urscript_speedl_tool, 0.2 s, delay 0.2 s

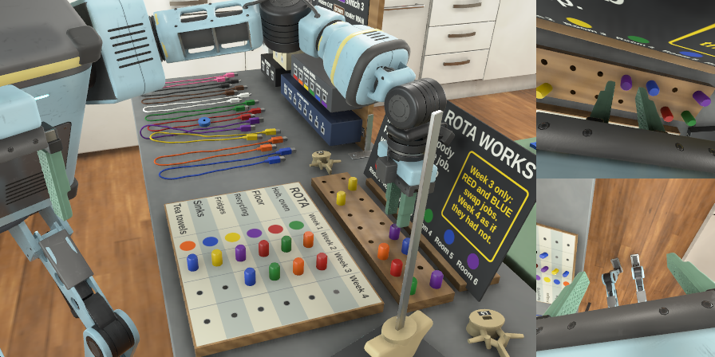R -247 264 356, 0 100 0, -69 0 -72, 110. L 223 497 717, -1 100 1, 28 1 -96, 30. Base. Camera 1307, -1 51 86, 100 1 0

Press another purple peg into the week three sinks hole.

speedl(in_tool([0.000, 0.000, 0.000, 0.00, 0.00, 0.00]), a=5) # right
rq_move(0) # right
speedl(in_tool([0.001, 0.001, 0.076, 0.00, 0.00, 0.00]), a=5) # left
rq_move(184) # left
set_base([0.000, 0.000, 0.00])
